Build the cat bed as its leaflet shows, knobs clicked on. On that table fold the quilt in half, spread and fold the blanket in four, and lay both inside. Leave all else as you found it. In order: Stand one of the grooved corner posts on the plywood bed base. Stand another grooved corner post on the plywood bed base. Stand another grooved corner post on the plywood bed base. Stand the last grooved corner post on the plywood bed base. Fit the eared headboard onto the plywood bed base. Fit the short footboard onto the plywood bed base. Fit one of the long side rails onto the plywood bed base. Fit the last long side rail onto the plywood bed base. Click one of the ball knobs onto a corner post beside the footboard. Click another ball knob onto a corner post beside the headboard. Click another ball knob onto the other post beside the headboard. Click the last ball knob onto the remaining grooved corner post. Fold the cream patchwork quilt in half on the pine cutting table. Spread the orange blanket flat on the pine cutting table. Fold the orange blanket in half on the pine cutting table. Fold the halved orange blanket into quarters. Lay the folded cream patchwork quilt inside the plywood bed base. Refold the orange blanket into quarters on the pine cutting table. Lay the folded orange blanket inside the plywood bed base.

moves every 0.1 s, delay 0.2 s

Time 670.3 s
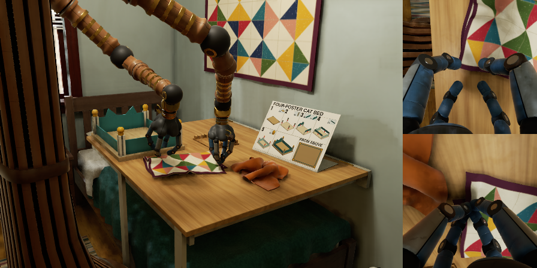C517 R526646638499600499411500545000t500494679i512499680m500508679r488500680e511508561 L459624610480593532526474593050t500535679i535500679m500466679r465500679e407530662

Rt500510493i482502488m500485490r519502488
Rt500506495i487502492m499490494r513502492
R499500498t500496499i498502496m499502498r502502496
R498501496t500478501i519502500m500522501r482503499
R498501494500501499500t500466500i530503500m500534501r469503499
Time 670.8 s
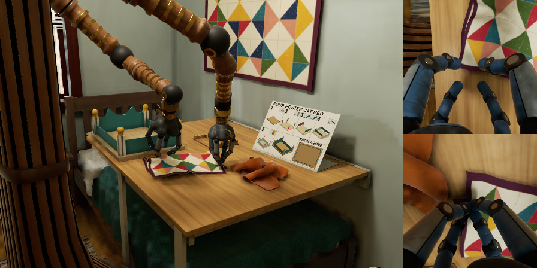C517 R526646637499600500411500545000t500493678i513499680m500508679r487499680e511508561 L459624609480593532526474593050t500535679i535500679m500466679r465500679e407530662

R497501493500502500500t500470501i529501501m500531502r470501501
R497500492500503500500t500482499i518500500m500520500r481499500e502496495
R496500491500504500500t500494500r493499500e503496494
R497501490500503500500i502499500m500503500e502498492
